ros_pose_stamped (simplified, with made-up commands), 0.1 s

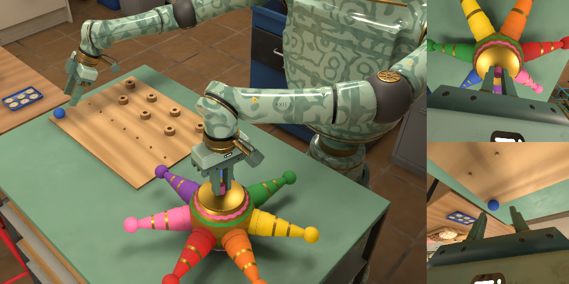R 557 -594 941, 49 -22 -84, 33 94 -5, 50. L 572 23 1012, 0 0 -100, 97 -24 0, 16. Base. Camera 1050 468 1700, -54 -53 -65, -69 72 -2
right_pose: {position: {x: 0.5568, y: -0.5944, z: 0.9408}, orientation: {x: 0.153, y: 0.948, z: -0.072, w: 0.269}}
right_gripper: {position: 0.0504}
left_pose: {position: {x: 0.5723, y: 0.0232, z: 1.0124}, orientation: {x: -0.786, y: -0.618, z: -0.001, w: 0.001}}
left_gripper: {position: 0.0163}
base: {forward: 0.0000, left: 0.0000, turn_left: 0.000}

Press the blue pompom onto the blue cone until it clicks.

right_pose: {position: {x: 0.5664, y: -0.6110, z: 0.9314}, orientation: {x: 0.211, y: 0.938, z: -0.068, w: 0.267}}
left_pose: {position: {x: 0.5726, y: 0.0227, z: 1.0089}, orientation: {x: -0.787, y: -0.617, z: 0.000, w: 0.000}}
left_gripper: {position: 0.0000}
base: {forward: 0.0001, left: 0.0000, turn_left: 0.000}
